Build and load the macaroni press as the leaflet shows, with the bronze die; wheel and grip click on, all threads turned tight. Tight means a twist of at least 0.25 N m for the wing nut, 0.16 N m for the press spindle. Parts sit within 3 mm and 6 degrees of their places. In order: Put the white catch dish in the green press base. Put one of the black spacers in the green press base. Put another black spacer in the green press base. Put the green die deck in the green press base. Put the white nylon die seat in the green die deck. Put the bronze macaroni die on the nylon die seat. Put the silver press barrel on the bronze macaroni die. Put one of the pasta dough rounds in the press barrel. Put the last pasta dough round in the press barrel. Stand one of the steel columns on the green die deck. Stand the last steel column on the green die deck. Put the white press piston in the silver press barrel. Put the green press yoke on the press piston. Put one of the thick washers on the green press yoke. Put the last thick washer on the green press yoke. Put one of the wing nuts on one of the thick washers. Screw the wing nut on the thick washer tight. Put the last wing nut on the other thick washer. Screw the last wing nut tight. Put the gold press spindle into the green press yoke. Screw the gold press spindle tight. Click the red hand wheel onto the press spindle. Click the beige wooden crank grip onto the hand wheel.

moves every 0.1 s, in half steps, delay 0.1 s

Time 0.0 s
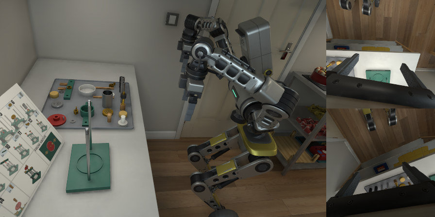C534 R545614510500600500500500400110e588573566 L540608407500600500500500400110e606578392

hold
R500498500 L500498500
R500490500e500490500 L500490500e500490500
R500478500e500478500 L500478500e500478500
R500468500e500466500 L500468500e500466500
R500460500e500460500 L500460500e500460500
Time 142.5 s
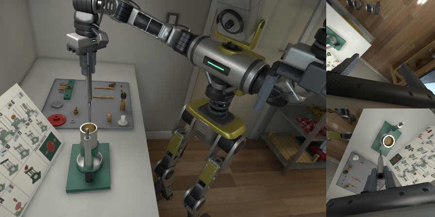C534 R456590412500600500446500416018e467552481 L568553326500600500569500428110e627524359

R500510500
R500506500
hold
hold
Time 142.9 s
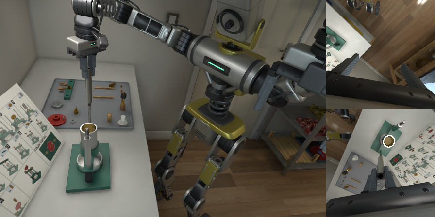C534 R456592412500600500446500416018e467554481 L568553326500600500569500428110e627524359

hold
R500514500
R500534500
R500548500
R500554500
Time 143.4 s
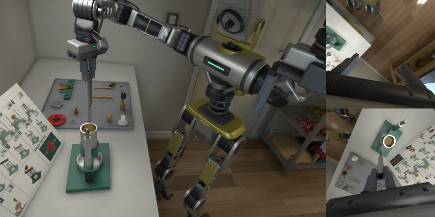C534 R456595412500600500446500416018e466555482 L568553326500600500569500428110e627524359

R501556501
R501556501
R500554500
R500556500
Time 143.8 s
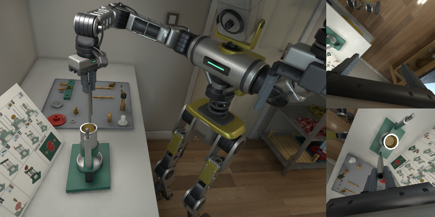C534 R456608412500600500446500416018e465560483 L568553326500600500569500428110e627524359

R500556500
R501556501
R501554499e497518500
R501554499e499514499
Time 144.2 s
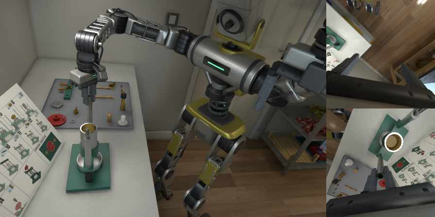C534 R456620412500600500446500416018e464566484 L568553326500600500569500428110e627524359

R500546500
R500534500
R500522500
R500514500
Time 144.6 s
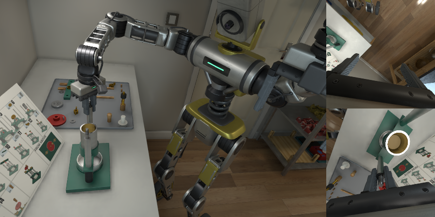C534 R456630412500600500446500416018e463569484 L568553326500600500569500428110e626524359

R500506500
hold
hold
hold
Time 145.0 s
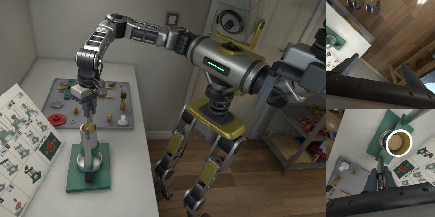C534 R456632412500600500446500416018e463570483 L568553326500600500569500428110e626524359

R500500500500500500511
hold
hold
hold
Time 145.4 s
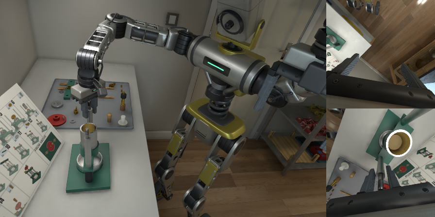C534 R456632412500600500446500416029e463570483 L568553326500600500569500428110e626524359

R500490500
R500472500
R501444501
R503418503
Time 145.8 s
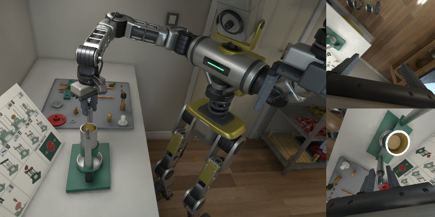C534 R455628412500600500446500416029e463569484 L568553326500600500569500428110e626524359

R512414521500494500500
R527432554500484500500
R538478580501478499500
R542530590501476499500
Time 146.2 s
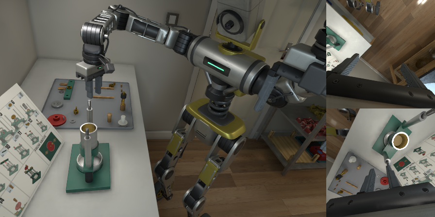C534 R461613422499600500455499411029e464563494 L568553326500600500569500428110e626524359

R543568591501474499509e505530592
R545582590501474499500e511534589
R546582589501474499500e518532588
R545580590500476500500 Le498498504
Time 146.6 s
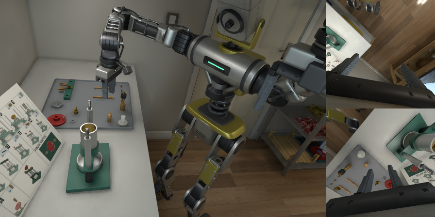C534 R469626439500600500470500405038e465568508 L568553326500600500569500428110e627524359

R543578586499476499500
R541580583500476497500
R534582570501480499500
R526582550500486500500
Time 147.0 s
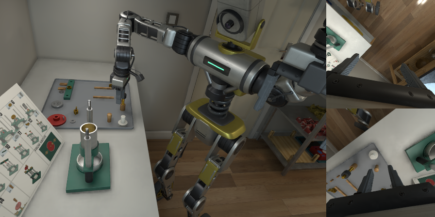C534 R478644457500600500487500401038e471575526 L568553326500600500569500428110e627524360

R516578531500490500500
R510574519
R504564507
R501550501
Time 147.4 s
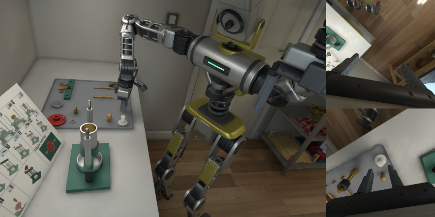C534 R481660463500600500493500400038e474579531 L568553326500600500569500428110e627524360

R500532500
hold
hold
hold
